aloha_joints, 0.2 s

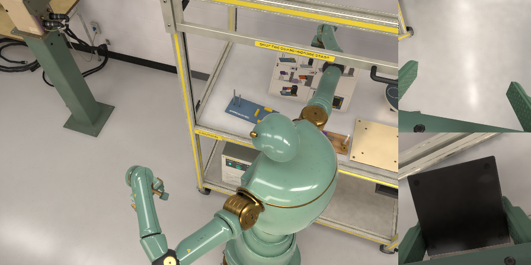R joints 97 82 -112 33 -105 79 11, 277 -845 114, 4 -28 -96, -99 -14 0, 78. L joints 154 76 -132 115 153 -125 80, 351 396 290, 0 0 -100, 0 100 0, 110. Torso joints 427. Base. Camera -173 602 1539, 39 -38 -84, -77 -64 -7
[2.687, 1.327, -2.300, 2.011, 2.670, -2.187, 1.397, 1.00, 1.686, 1.436, -1.950, 0.569, -1.834, 1.373, 0.189, 0.71, 0.427, 0.000, 0.000, 0.000]

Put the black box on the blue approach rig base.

[2.687, 1.329, -2.300, 2.011, 2.669, -2.188, 1.396, 1.00, 1.841, 1.462, -1.925, 0.626, -2.035, 1.498, 0.173, 0.60, 0.427, 0.000, 0.000, 0.000]
